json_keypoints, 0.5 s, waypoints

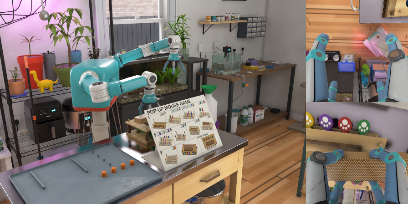R 419 -394 1068, 0 0 -100, -99 -15 0, 69, tips 0 -41 123, 39 0 122, 0 41 123, -40 0 123. L 542 93 1226, 0 0 -100, 0 -100 0, 126, tips 0 73 123, 73 0 123, 0 -73 123, -73 0 123. Base. Camera 601 -1956 1625, -10 95 -29, 100 10 -2
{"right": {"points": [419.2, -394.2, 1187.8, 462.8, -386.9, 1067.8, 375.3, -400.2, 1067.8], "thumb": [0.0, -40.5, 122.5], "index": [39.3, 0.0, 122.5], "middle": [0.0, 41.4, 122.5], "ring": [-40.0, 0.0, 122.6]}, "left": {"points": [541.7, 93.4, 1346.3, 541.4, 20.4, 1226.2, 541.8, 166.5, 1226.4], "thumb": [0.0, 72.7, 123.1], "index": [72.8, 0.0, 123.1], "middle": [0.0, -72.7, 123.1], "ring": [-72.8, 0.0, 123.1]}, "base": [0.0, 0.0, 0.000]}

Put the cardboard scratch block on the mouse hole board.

{"right": {"points": [477.2, -320.7, 1178.2, 514.2, -319.5, 1058.3, 440.7, -322.4, 1058.2], "thumb": [0.0, -19.1, 116.1], "index": [7.7, 0.0, 110.8], "middle": [-2.0, 9.3, 112.0], "ring": [-6.5, 0.0, 110.4]}, "left": {"points": [542.0, 93.5, 1346.2, 541.5, 20.6, 1226.1, 542.0, 166.7, 1226.2]}}
